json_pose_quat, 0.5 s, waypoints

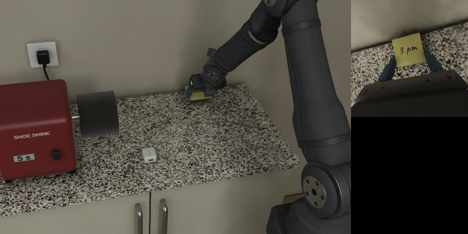R 101 -640 33, 0 -58 -82, -100 0 1, 75. Camera 541 514 864, -23 -76 -61, -96 26 5
{"arm": {"position": [0.101, -0.640, 0.033], "rotation": [0.215, 0.676, -0.672, 0.212], "gripper": 0.075}}

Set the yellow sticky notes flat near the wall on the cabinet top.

{"arm": {"position": [0.101, -0.640, 0.017], "rotation": [0.211, 0.676, -0.673, 0.211], "gripper": 0.065}}
